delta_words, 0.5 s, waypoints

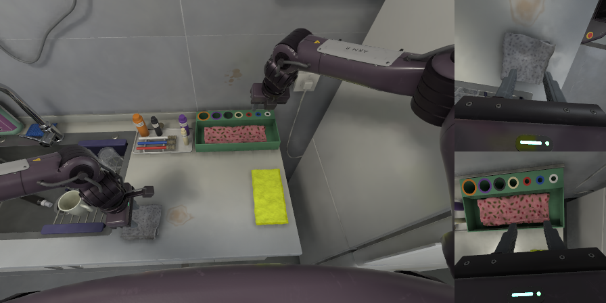R 122 540 549, -8 93 35, 100 7 6, 45. L -284 660 208, 0 100 2, 14 2 -99, 45. Base. Camera 767, 0 83 56, 100 0 0

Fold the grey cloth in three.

R right 0 tipaway 0 L left 14 down 34 near 32 tipaway 4 cw 4 open 3 B500500500
